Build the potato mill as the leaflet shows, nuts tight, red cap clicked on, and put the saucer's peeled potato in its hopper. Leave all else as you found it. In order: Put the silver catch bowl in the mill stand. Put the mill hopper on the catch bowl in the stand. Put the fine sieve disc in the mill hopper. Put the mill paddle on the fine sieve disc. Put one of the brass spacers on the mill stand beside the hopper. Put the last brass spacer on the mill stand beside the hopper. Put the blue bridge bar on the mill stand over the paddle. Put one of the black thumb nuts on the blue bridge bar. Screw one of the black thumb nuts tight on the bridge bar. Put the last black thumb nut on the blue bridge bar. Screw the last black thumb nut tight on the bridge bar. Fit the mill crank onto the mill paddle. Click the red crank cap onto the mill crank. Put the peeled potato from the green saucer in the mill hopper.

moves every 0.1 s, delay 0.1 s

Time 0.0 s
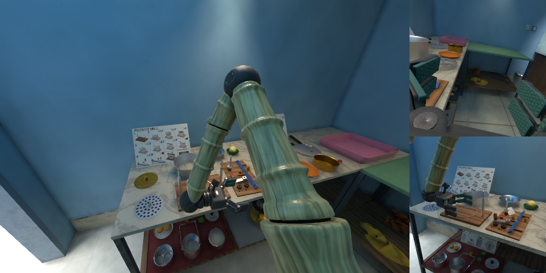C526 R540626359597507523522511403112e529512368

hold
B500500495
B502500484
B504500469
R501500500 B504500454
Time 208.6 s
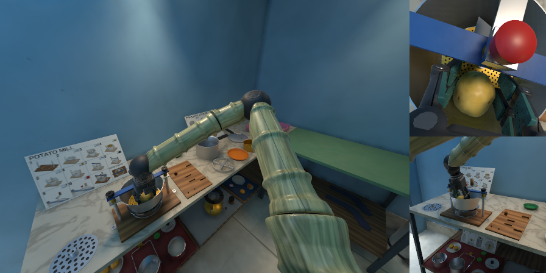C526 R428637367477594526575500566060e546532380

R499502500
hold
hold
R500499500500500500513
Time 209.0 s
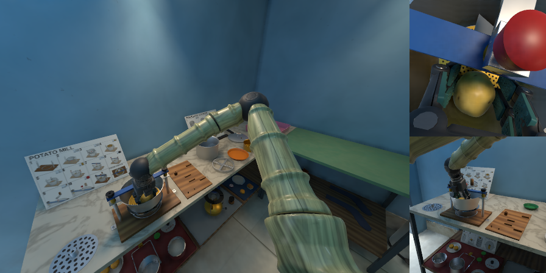C526 R427639367477594526575500566060e545533380

hold
hold
hold
hold
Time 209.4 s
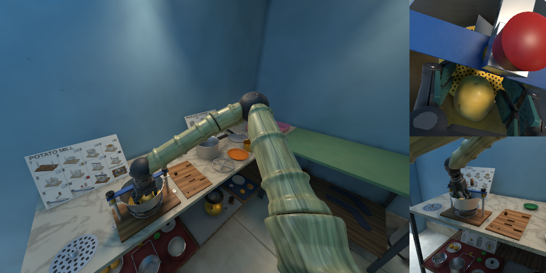C526 R427639368477594526575500566073e545533380

R502491497
R505477494
R508461490
R511448487
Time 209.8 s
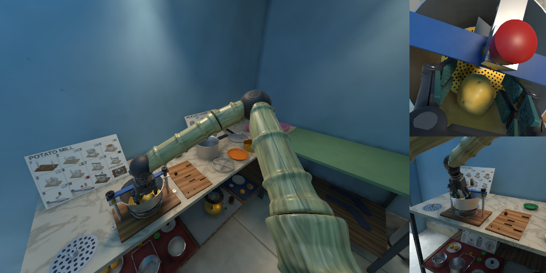C526 R428634366477594526575500566073e547530379

R517444483504499504500
R523446477510497510500e545479483
R530453472515495514500e552486483
R533460470517494517500e554493483
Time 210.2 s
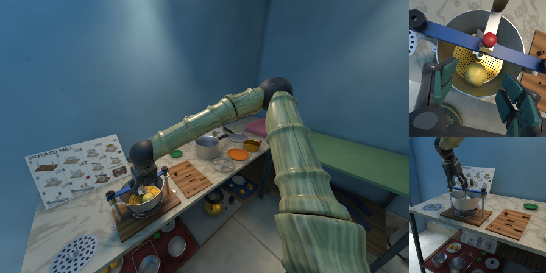C526 R435611359469589533573501568073e562519372

R529470473514495514500e545499487
R518483482508497508500
hold
R499500499
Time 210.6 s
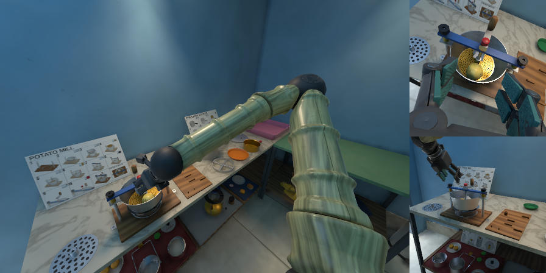C526 R447597348450573546568501573073e580518367

R499500500
hold
hold
hold
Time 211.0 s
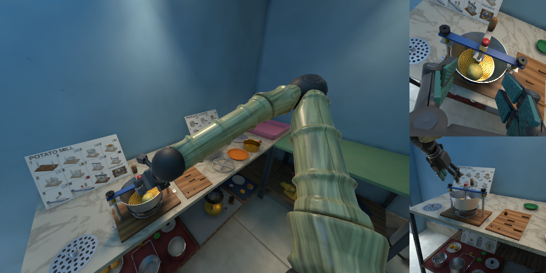C526 R447597348450573546568501573073e580518367

hold
hold
hold
hold
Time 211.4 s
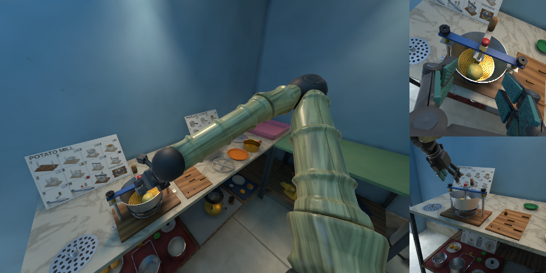C526 R447597348450573546568501573073e580518367

hold
hold
hold
hold
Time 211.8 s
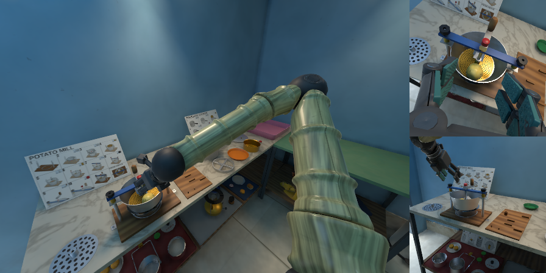C526 R447597348450573546568501573073e580518367

done
